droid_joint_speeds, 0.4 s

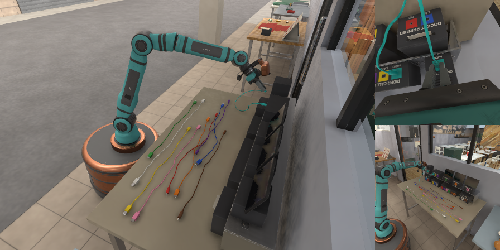R joints -7 15 87 -26 35 35, 961 59 183, 72 -16 -67, 21 98 -1, 11. Camera 773 -1183 783, -17 79 -60, 98 22 1

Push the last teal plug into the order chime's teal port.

[0.02, 0.06, -0.06, 0.02, -0.02, -0.02, 1.00]
